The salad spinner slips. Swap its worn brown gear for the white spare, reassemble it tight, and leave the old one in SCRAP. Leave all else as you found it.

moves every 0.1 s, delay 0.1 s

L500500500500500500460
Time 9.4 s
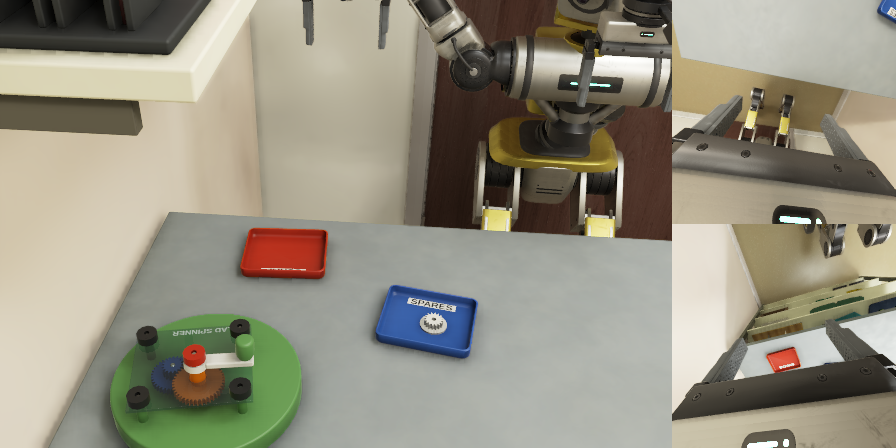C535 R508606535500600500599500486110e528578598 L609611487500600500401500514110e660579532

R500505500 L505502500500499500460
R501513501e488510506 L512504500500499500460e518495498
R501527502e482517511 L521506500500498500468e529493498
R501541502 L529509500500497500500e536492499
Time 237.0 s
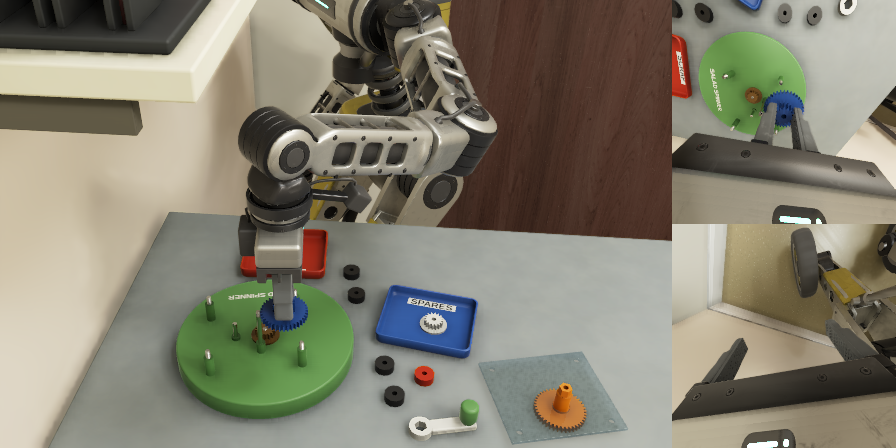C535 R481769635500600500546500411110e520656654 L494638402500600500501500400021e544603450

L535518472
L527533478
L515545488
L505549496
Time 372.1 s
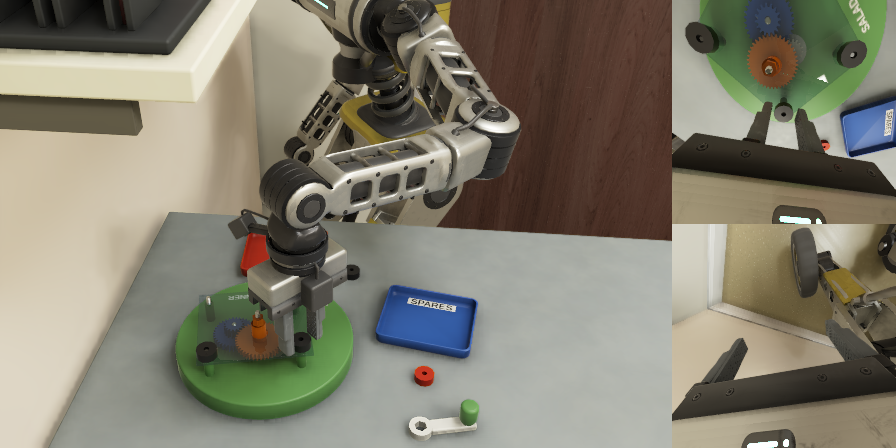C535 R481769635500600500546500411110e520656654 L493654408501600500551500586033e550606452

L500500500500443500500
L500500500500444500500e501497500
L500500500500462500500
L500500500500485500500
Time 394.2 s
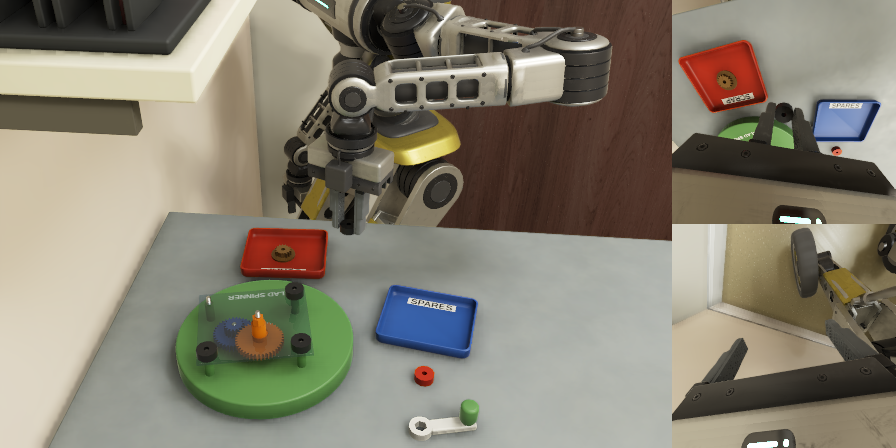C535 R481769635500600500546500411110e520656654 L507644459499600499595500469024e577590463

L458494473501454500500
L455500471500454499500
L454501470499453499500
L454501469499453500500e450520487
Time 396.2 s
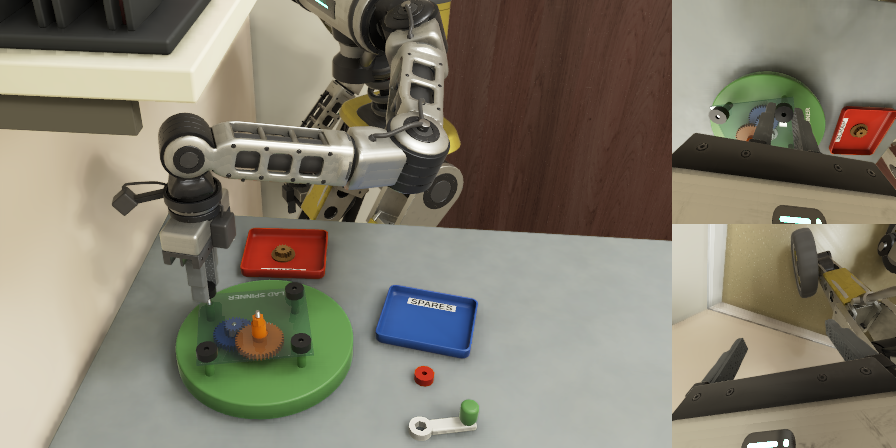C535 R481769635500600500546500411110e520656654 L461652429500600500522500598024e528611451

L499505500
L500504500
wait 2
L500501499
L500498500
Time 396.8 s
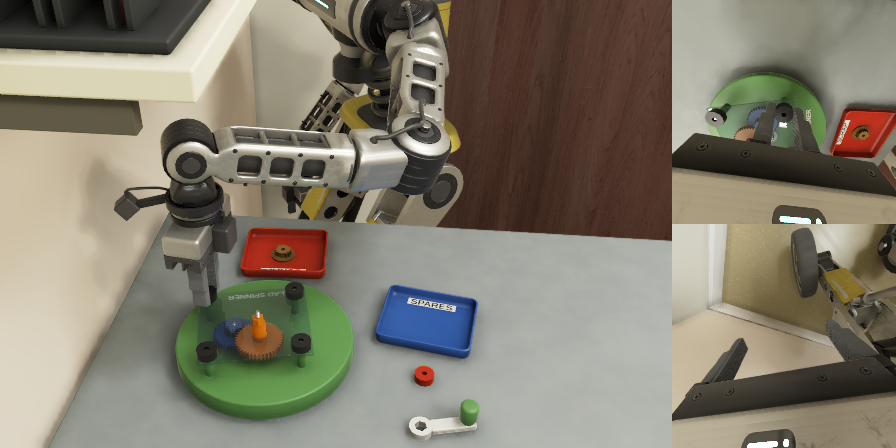C535 R481769635500600500546500411110e520656654 L461653429500600500522500598024e528611451

L500496500
L501495501
L501498501
L500503500
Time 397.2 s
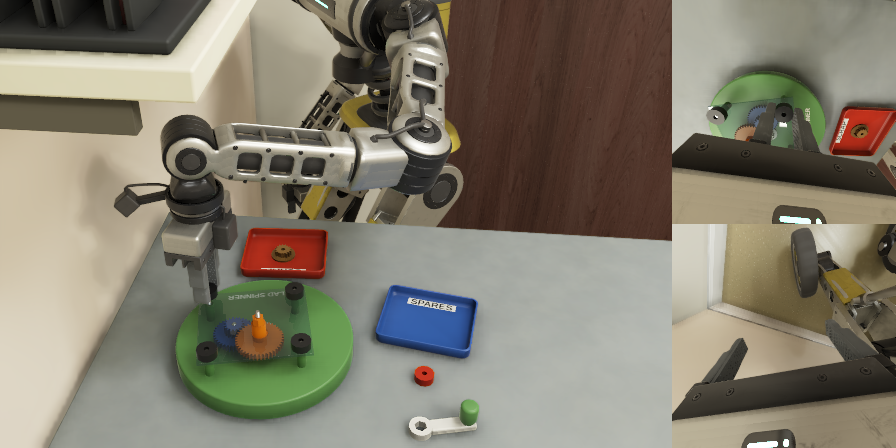C535 R481769635500600500546500411110e520656654 L461652429499600500522500598024e529611451

L499506500
L500506501
L500504500
hold
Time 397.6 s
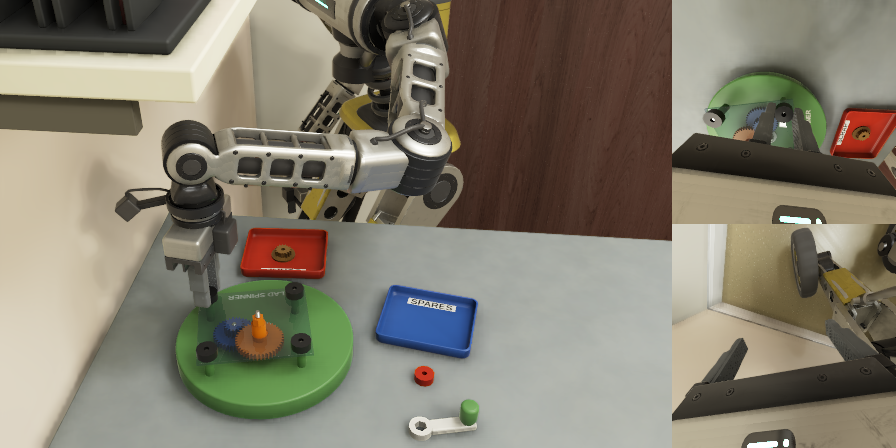C535 R481769635500600500546500411110e520656654 L461654429500600500522500598024e529612451

hold
L500501500500524500500
L500501500500548500500
L500501500500557500500
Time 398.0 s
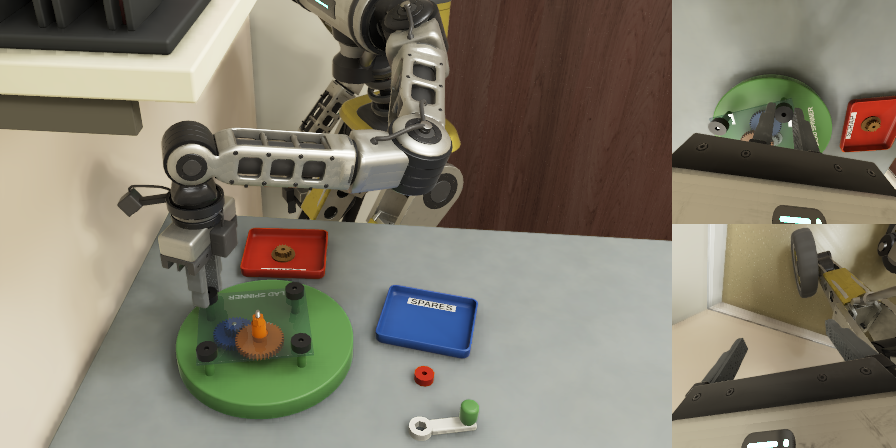C535 R481769635500600500546500411110e520656654 L461654429500600500554500584024e529611451

L500501500499557500500
L500501499499557500500
L500501499500558500500
L500501499500558500500
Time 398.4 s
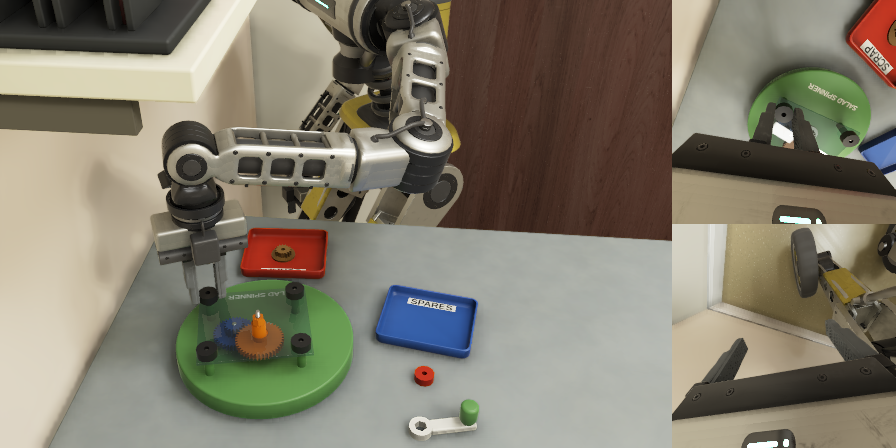C535 R481769635500600500546500411110e520656654 L461654430500600500599500512024e529610451

L500501499499557500500
L499501499499557500500
L499501499500558500500
L499501499500558500500
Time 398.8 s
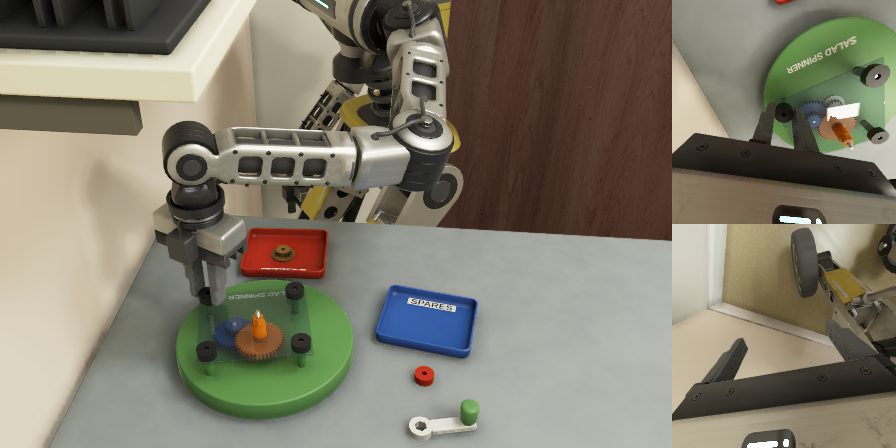C535 R481769635500600500546500411110e520656654 L461654429500600500573500432024e529610451

L499501499499558500500
L499501499500558500500
L499501500500558500500
L499501500499557500500
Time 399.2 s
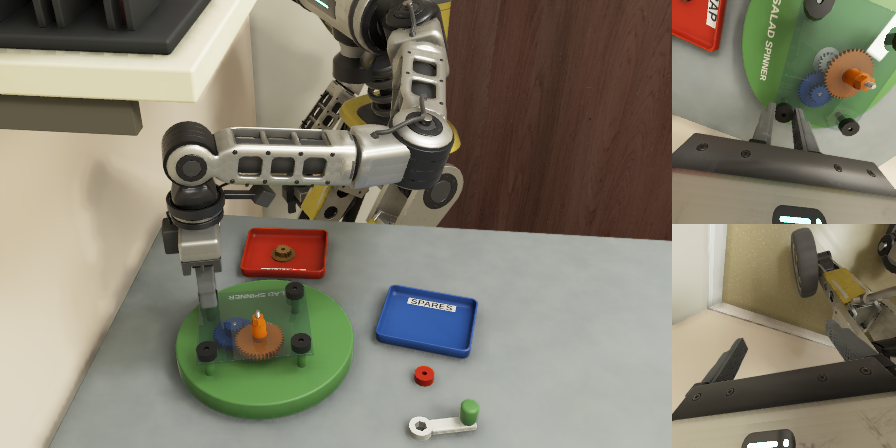C535 R481769635500600500546500411110e520656654 L461654429500600500484500401024e529609451

L499501500500557500500
L499501500500558500500
L499501500500558500500
L499501500500558500500
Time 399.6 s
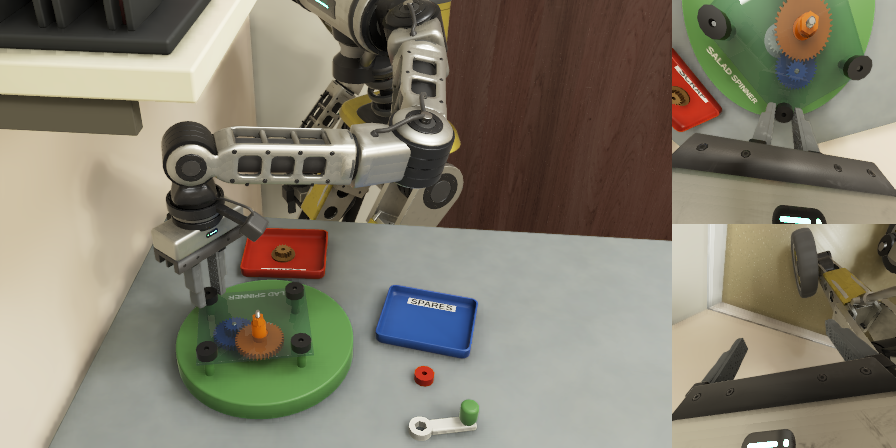C535 R481769635500600500546500411110e520656654 L461654429500600500420500439024e529608451

L499501500500558500500
L499501501500558500500
L499501501500558500500
L499501501500558500500
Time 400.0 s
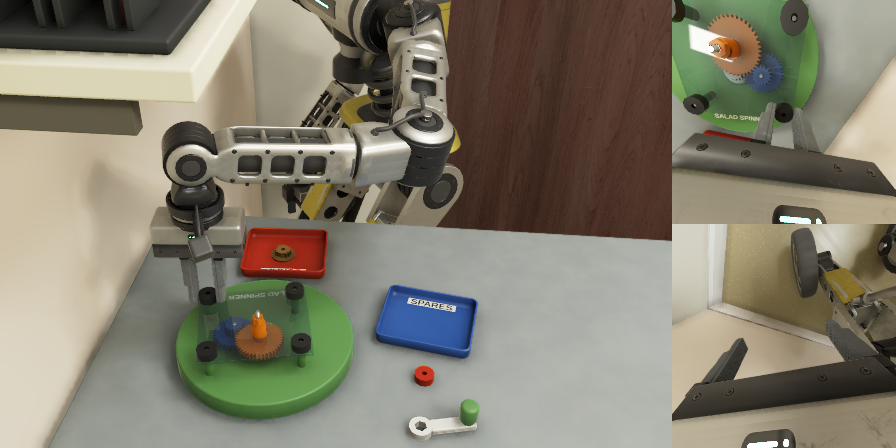C535 R481769635500600500546500411110e520656654 L461654429500600500406500533024e530608451

L500501501500553500500
L500501500500533500500
L500501500500512500500
hold
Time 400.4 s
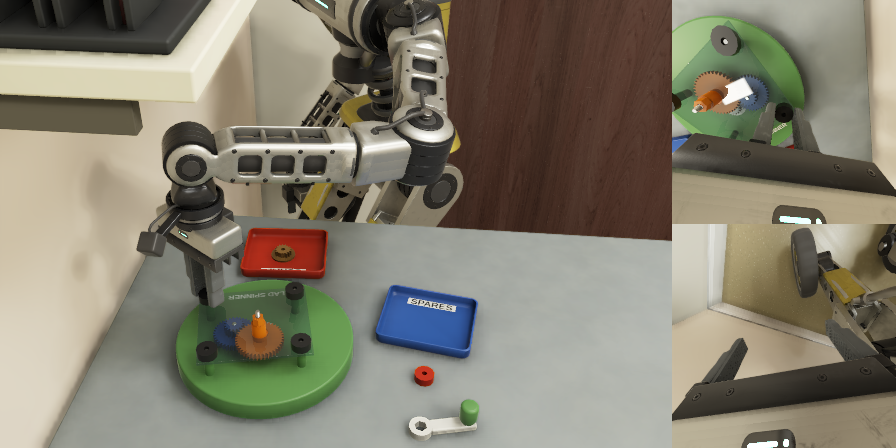C535 R481769635500600500546500411110e520656654 L461654429500600500426500567024e530607450

hold
L500501500500500500510
L500501500500500500509
hold
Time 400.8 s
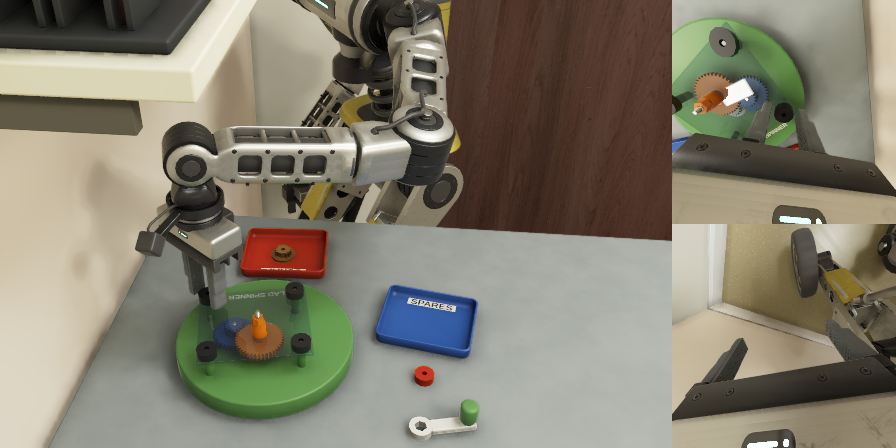C535 R481769635500600500546500411110e520656654 L461654429500600500427500568033e530608450

hold
L500499500500496500500
L500499500500475500500
L500499500500454500500
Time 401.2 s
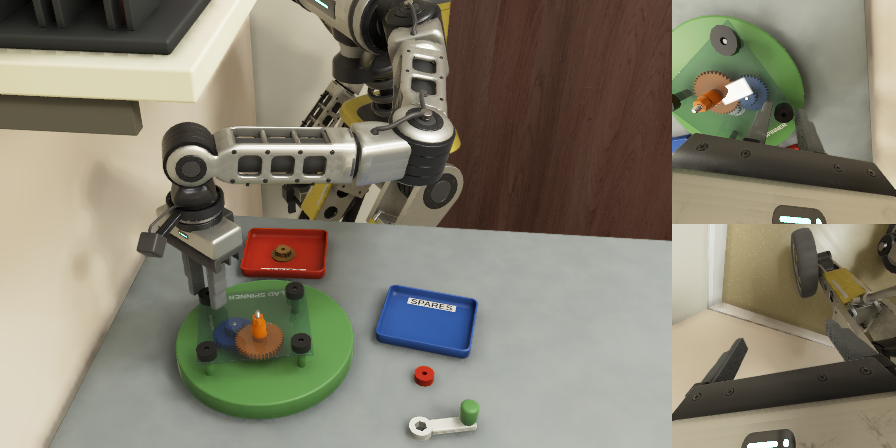C535 R481769635500600500546500411110e520656654 L461654429500600500417500555033e530608450

L500500500500445500500e501499500
L500500500500443500500
L500499500500442500500
L500500500500442500500
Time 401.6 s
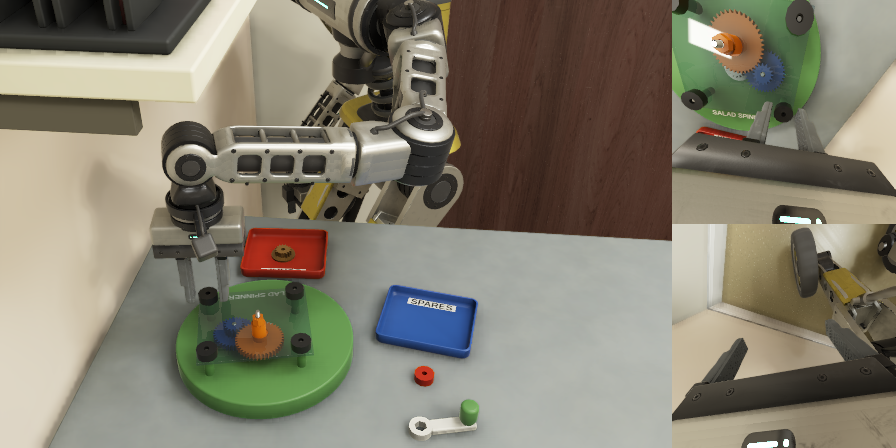C535 R481769635500600500546500411110e520656654 L461654429500600500407500463033e529608450

L500500500500442501500
L500500500500442501500
L500500500500443500500
L500501500500443500500
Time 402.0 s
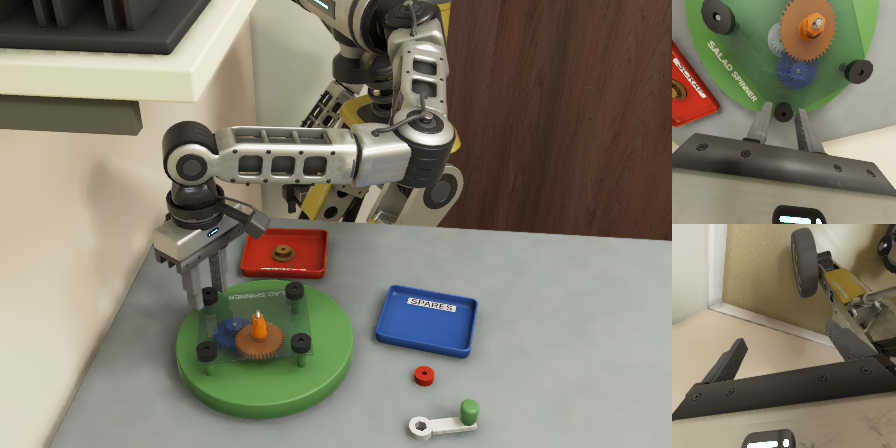C535 R481769635500600500546500411110e520656654 L461654429500600500468500405033e529609451

L500501500500442500500
L500500500500442500500
L500499500500443500500
L500500500500443500500
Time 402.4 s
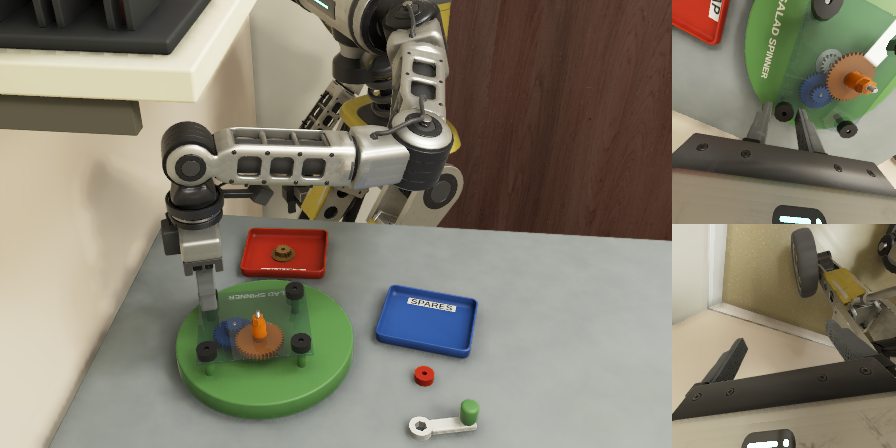C535 R481769635500600500546500411110e520656654 L461654429500600500543500410033e529610451

L500501500500442500500
L500500500500442500500e501498500
L500499500500443500500
L500499500500443501500
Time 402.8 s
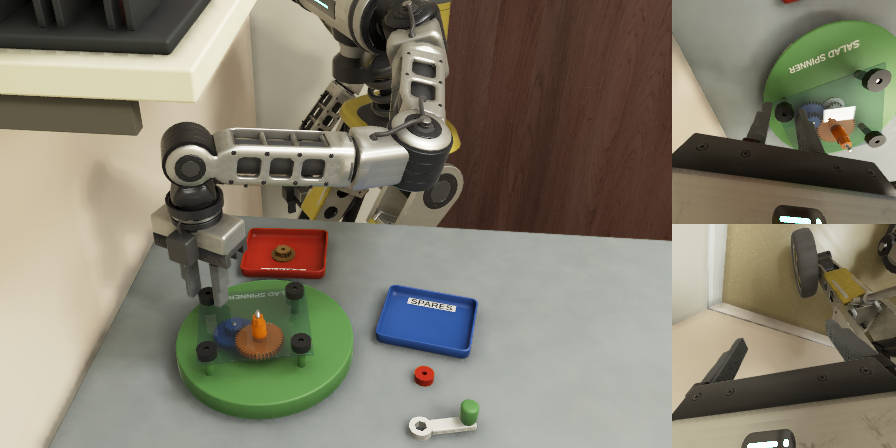C535 R481769635500600500546500411110e520656654 L461654429500600500599500485033e529609451

L500501500500442500500
L500500500500442500500
L500500500500443500500
L500500500500443500500
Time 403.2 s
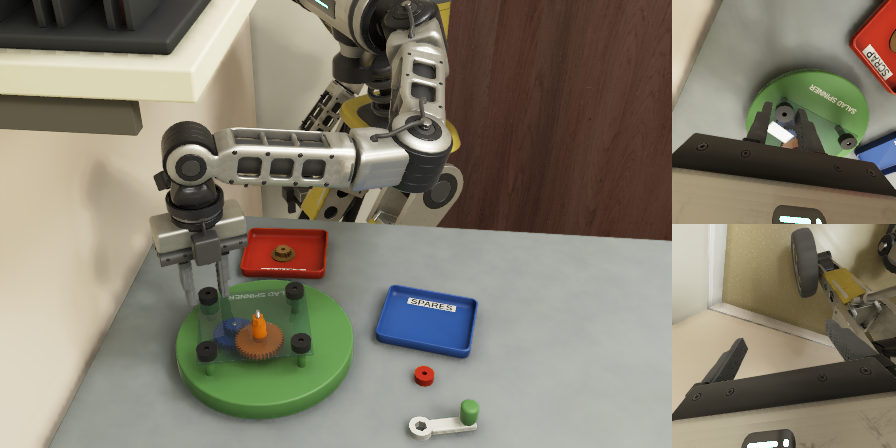C535 R481769635500600500546500411110e520656654 L461654429500600500575500566033e529611451

L500500500500442500500
L500500500500446500500
L500500501500467500500
L500501501500488500500
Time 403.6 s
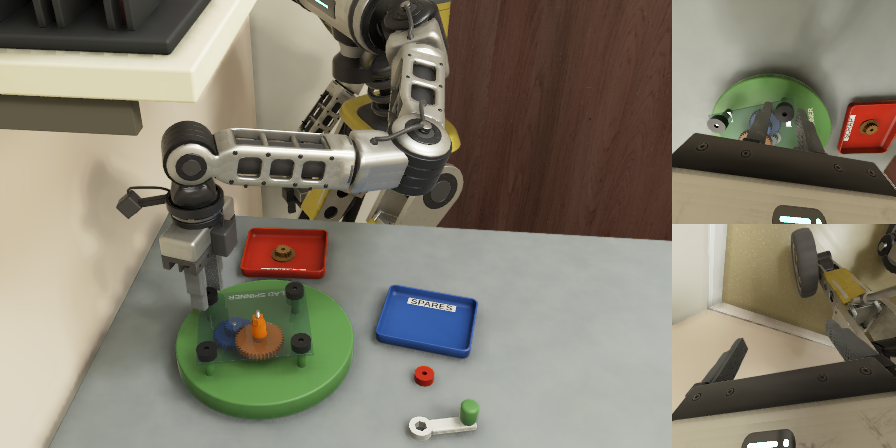C535 R481769635500600500546500411110e520656654 L461654429500600500523500597033e529612451

hold
hold
L500500499500501500467
hold
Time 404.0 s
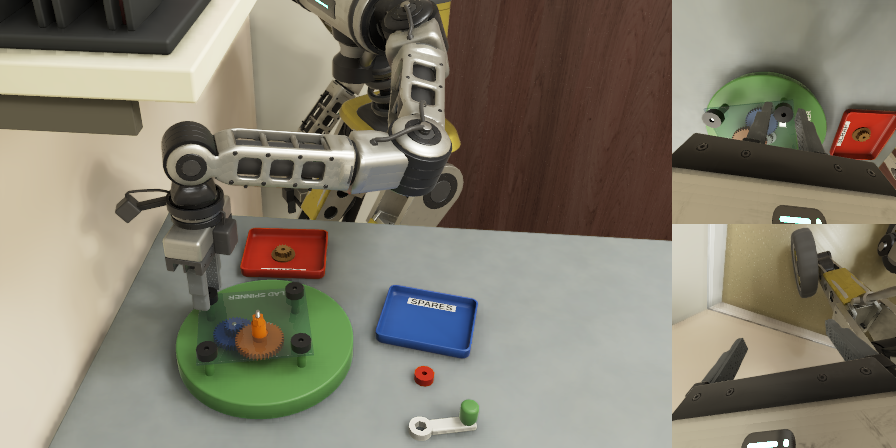C535 R481769635500600500546500411110e520656654 L461654429500600500522500598024e529612451

L500500500
hold
L500500500500504500500
L500500500500524500500
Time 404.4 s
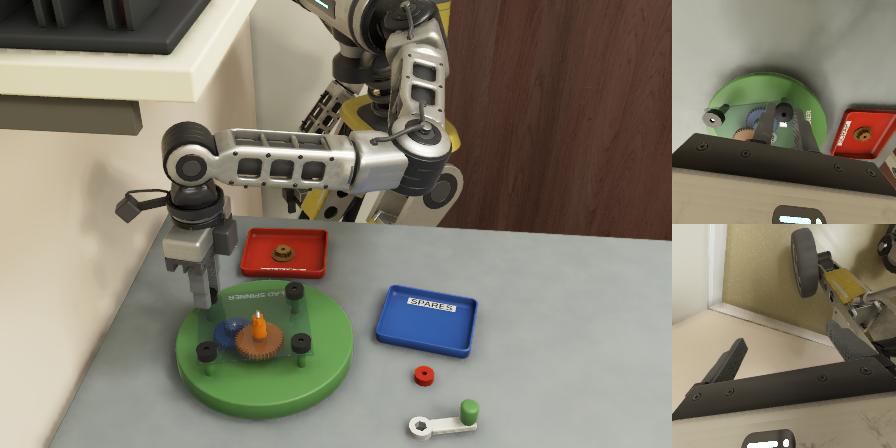C535 R481769635500600500546500411110e520656654 L461654429500600500524500597024e529612451

L500500500500546500500
L500500500500555500500
L500500500500557500500
L500500500500558500500
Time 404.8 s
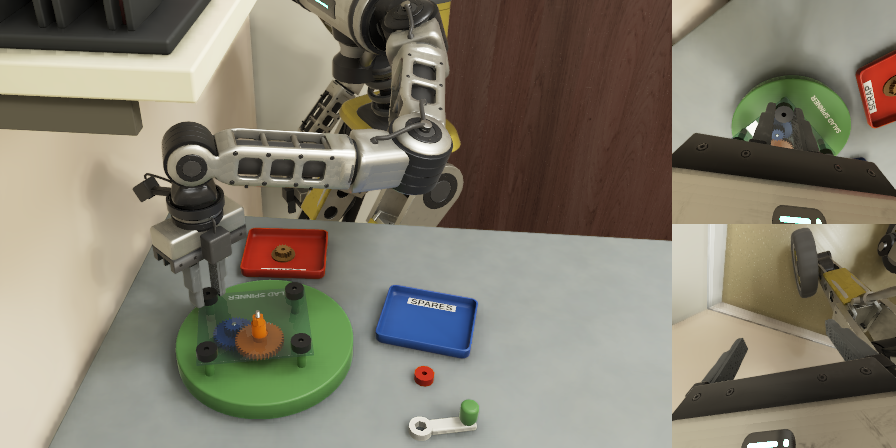C535 R481769635500600500546500411110e520656654 L461654429500600500590500544024e529611451

L500500500500558500500
L500500500500557500500
L500500500500557500500
L500500500500558500500
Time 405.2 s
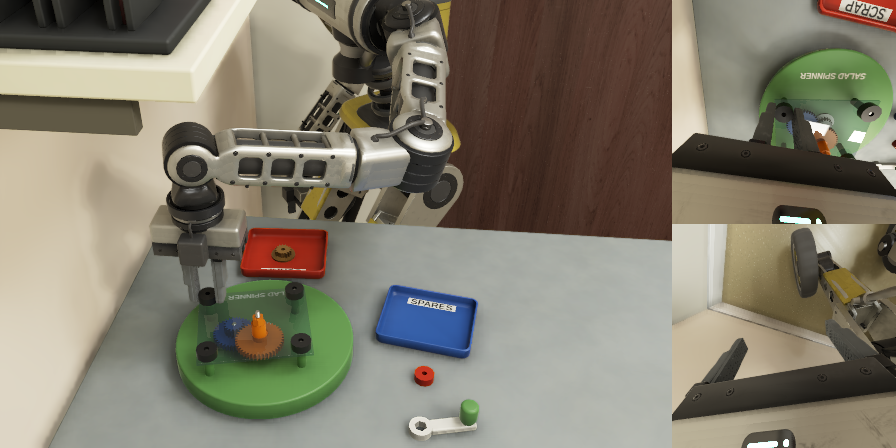C535 R481769635500600500546500411110e520656654 L461654429500600500595500470024e529610451

L500500500500558500500
L500500500500558500500
L499500500500558500500
L499500500500557500500
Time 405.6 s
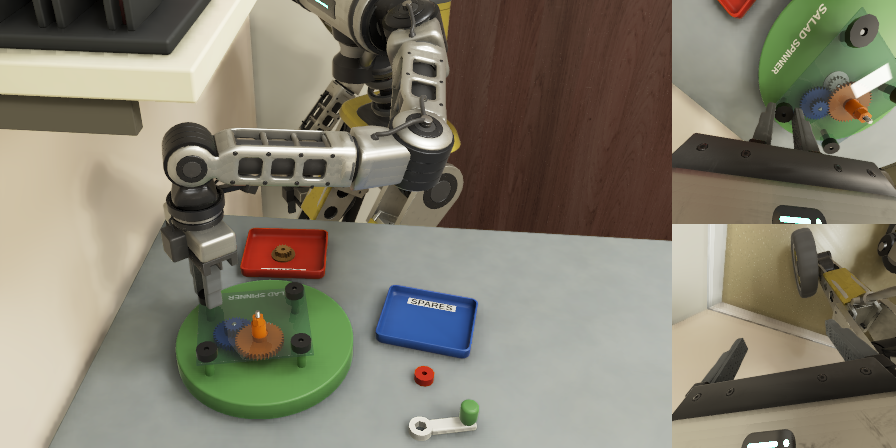C535 R481769635500600500546500411110e520656654 L461654429500600500538500407024e529609451

L499500500499557500500
L500500500500558500500
L500500500500558500500
L499500500500558500500
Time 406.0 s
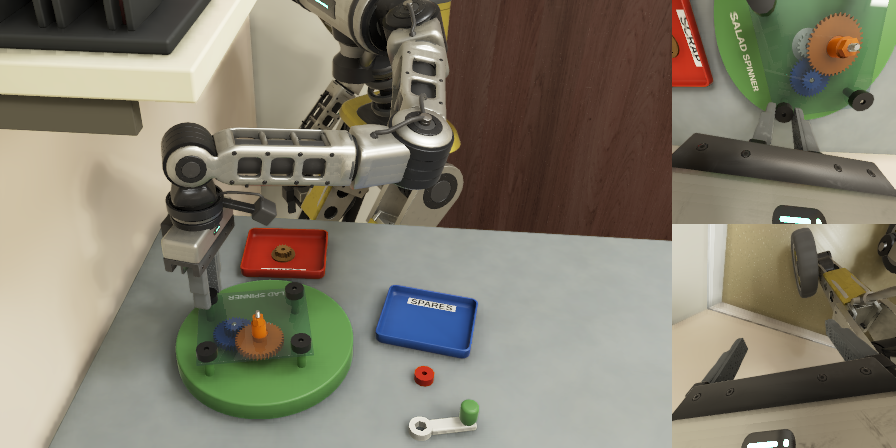C535 R481769635500600500546500411110e520656654 L461654429500600500444500417024e529609451

L499500500500558500500
L499500501500557500500
L500500501500557500500
L500500501500558500500
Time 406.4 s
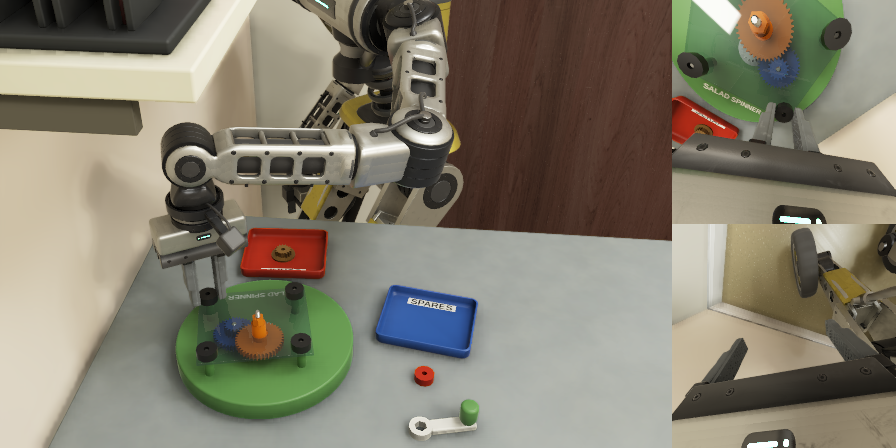C535 R481769635500600500546500411110e520656654 L461654429500600500402500478024e529608451

L500500501500558500500
L500500500500558500500
L500500500500554500500
L500500500500533500500
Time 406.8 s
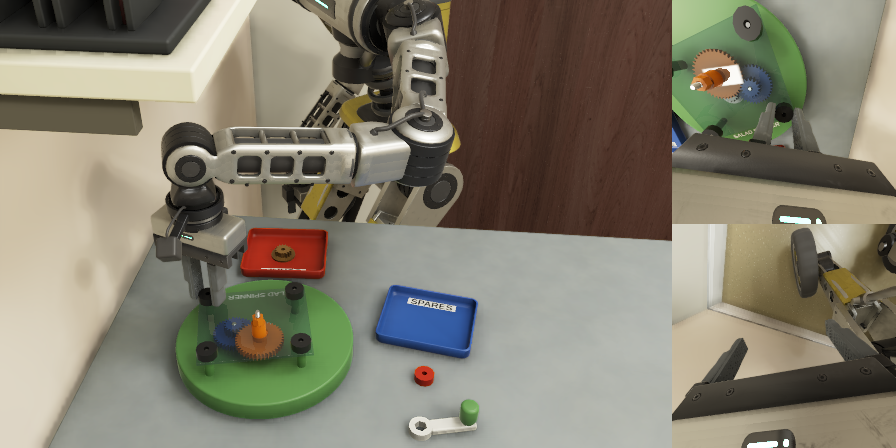C535 R481769635500600500546500411110e520656654 L461654429500600500423500564024e530608450

L500500500500512500500
hold
hold
L500500500500499500510
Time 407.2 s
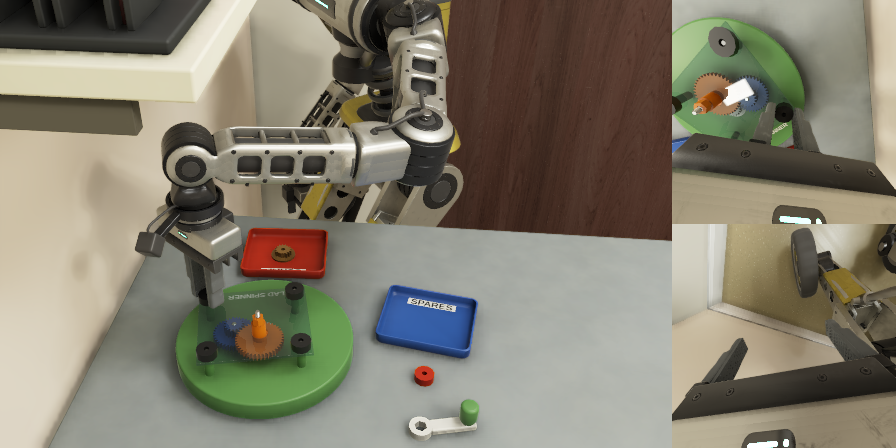C535 R481769635500600500546500411110e520656654 L461654429500600500426500568024e530607450

L500500500500500500509
L500500500500500500500
hold
L500500500500496500500
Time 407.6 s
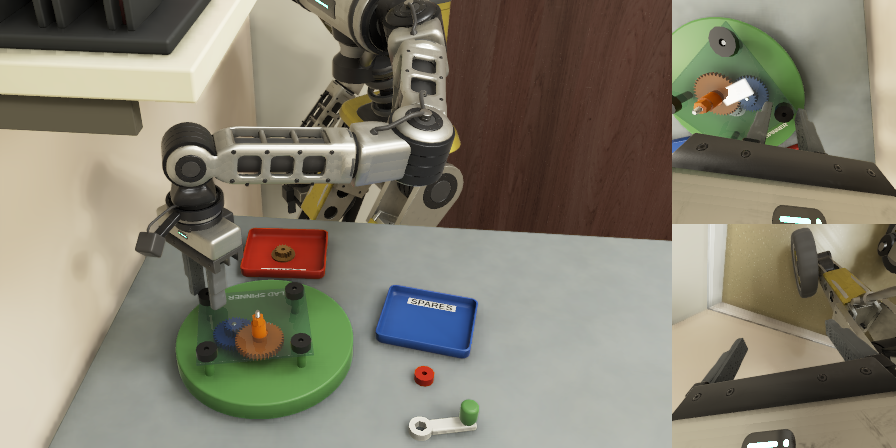C535 R481769635500600500546500411110e520656654 L461654429500600500426500568033e530608450

L500500500500476500500
L500499500500454500500
L500499500500444500500e501498500
L500500500500443500500
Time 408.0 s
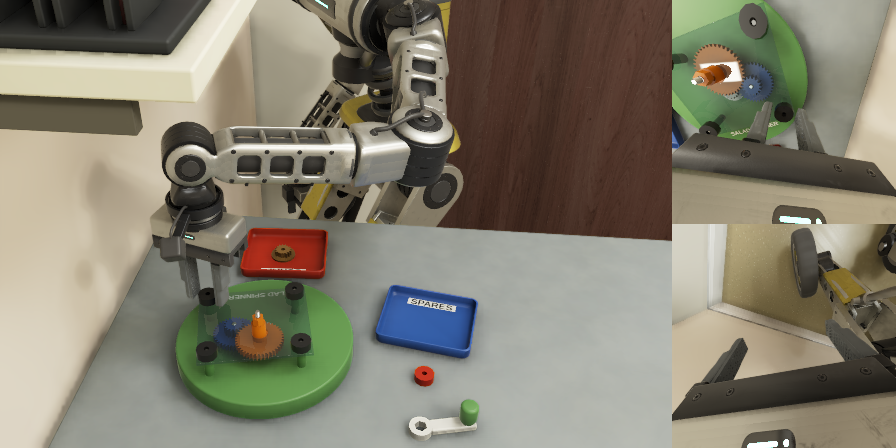C535 R481769635500600500546500411110e520656654 L461654429500600500400500506033e529607450

L500500500500443501500
L500501501500442500500
L500500500500442500500
L500500500500442500500
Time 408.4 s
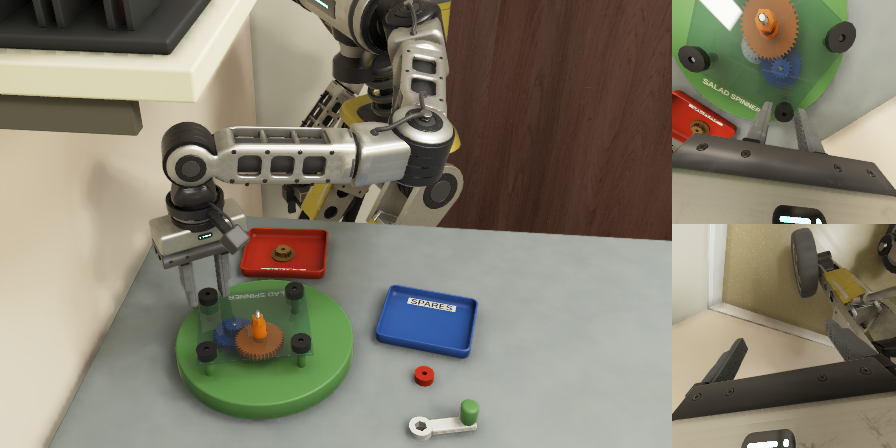C535 R481769635500600500546500411110e520656654 L461654429500600500424500435033e529608451

L500500500500442500500
L500500500500443500500
L500500500500443500500
L500500500500442500500
